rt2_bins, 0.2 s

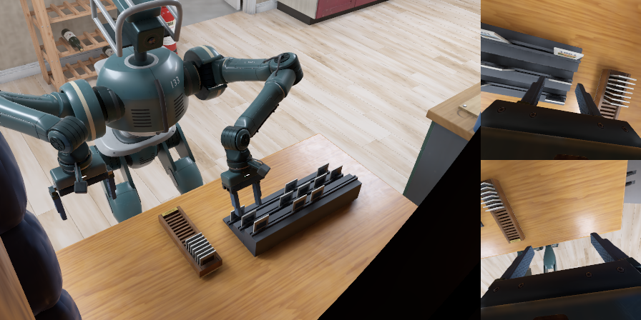R 394 -326 1005, 0 0 -100, 0 -100 0, 110. L 518 63 877, 35 0 -94, 0 -100 0, 59. Base. Camera 1162 -457 1772, -60 45 -66, 58 82 3

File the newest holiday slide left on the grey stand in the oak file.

0 128 128 128 128 128 128 0 128 128 116 128 128 128 118 128 128 128
